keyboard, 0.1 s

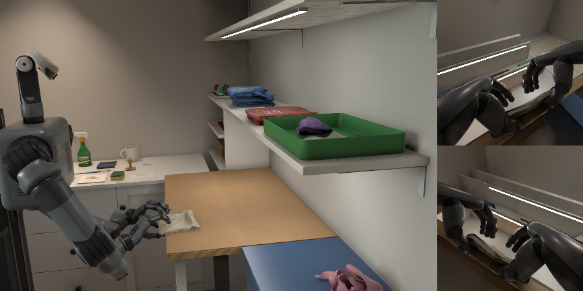R -236 623 1407, 81 32 50, 27 -95 16, 41, tips 17 17 124, 26 74 125, 6 74 124, -15 74 121. L -249 624 1486, 89 32 -31, -30 95 11, 40, tips 17 -18 124, 26 -75 125, 6 -74 125, -15 -74 121. Base. Camera 1463, -1 22 98, 100 4 0

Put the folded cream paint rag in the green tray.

R> a1 x9 thumb 0 1 0 index 0 -3 0 middle 0 -1 0 ring 0 -1 0 L> x9 index 0 2 0 middle 0 1 0 ring 0 1 0
